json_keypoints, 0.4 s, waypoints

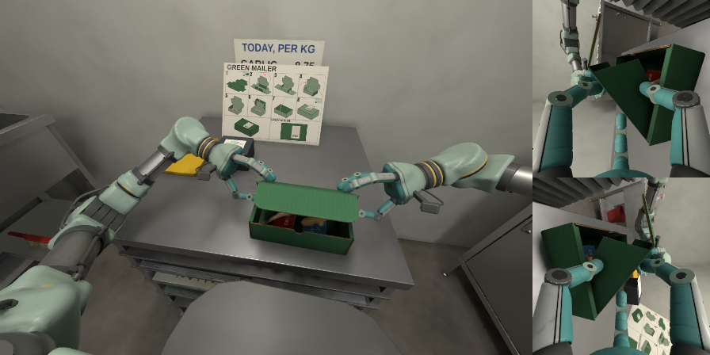R 450 -106 970, -25 91 -32, 58 41 71, 60, tips 0 -38 147, 33 20 147, -32 19 146. L 451 90 969, -26 -91 -31, -58 41 -71, 60, tips 0 38 146, 33 -19 147, -33 -19 147. Base. Head 11 41. Camera 108 16 1302, 73 15 -66, 20 -98 0
{"right": {"points": [480.6, -216.0, 1007.6, 427.1, -122.5, 941.2, 473.4, -90.1, 998.0], "thumb": [0.0, -38.0, 147.3], "index": [33.3, 19.7, 146.9], "middle": [-32.4, 18.9, 146.4]}, "left": {"points": [481.8, 199.8, 1006.3, 427.3, 106.4, 940.6, 474.1, 73.8, 997.4], "thumb": [0.0, 38.3, 146.4], "index": [33.2, -19.5, 146.8], "middle": [-32.7, -19.0, 146.6]}, "base": [0.0, 0.0, 0.000], "head": [0.200, 0.722]}

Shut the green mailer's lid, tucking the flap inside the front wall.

{"right": {"points": [480.5, -215.6, 1007.1, 427.9, -121.7, 941.4, 472.6, -90.2, 996.6], "thumb": [0.0, -36.9, 146.3], "index": [31.6, 16.2, 146.4], "middle": [-32.7, 19.1, 146.3]}, "left": {"points": [482.8, 200.1, 1005.9, 429.5, 106.0, 941.0, 474.2, 74.7, 995.8], "thumb": [0.0, 36.3, 146.4], "index": [31.2, -17.4, 145.9], "middle": [-32.7, -19.2, 146.5]}, "base": [0.0, 0.2, 0.000]}
